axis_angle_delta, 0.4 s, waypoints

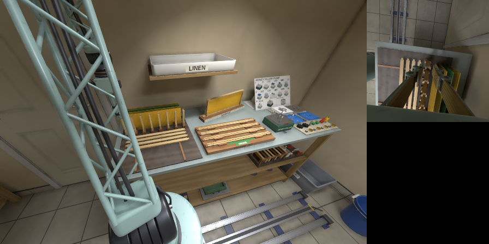R 170 -613 201, 0 0 -100, -2 -100 0, 34. Base. Head -106 37. Camera -44 127 629, -22 -77 -60, -96 27 0

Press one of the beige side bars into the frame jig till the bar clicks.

position: 0.0 0.0 -3.2; rotation: -0.45 0.63 0.63 0.7
base: 0.0 0.0 0.0
